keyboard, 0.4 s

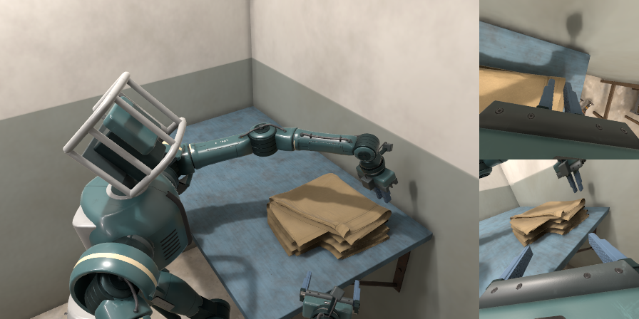R 195 847 682, 30 18 94, 95 -2 -30, 110. L 399 797 954, 38 92 8, 49 -13 -86, 19. Base. Camera 917, -3 56 83, 100 5 0

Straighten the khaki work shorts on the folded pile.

R> a1 f3 s2 i1 q1 L> w2 i1
